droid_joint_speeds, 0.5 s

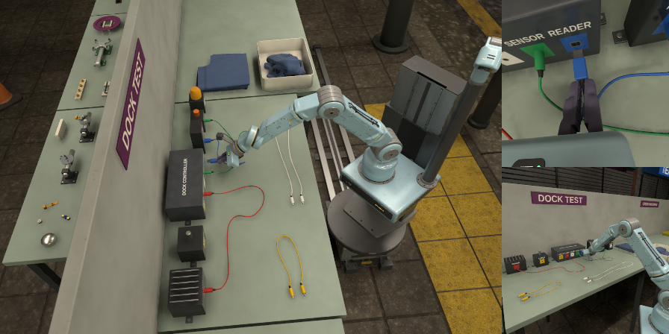R joints 26 38 -11 92 111 4 71, 643 -393 52, 63 -46 -62, -57 -82 3, 6. Torso joints 388. Base. Camera 1162 559 1297, -37 -52 -77, -78 62 -5

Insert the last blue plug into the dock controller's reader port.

[0.02, 0.02, 0.03, -0.03, -0.02, -0.02, 0.00, 1.00, 0.000, 0.000, 0.000, 0.000]
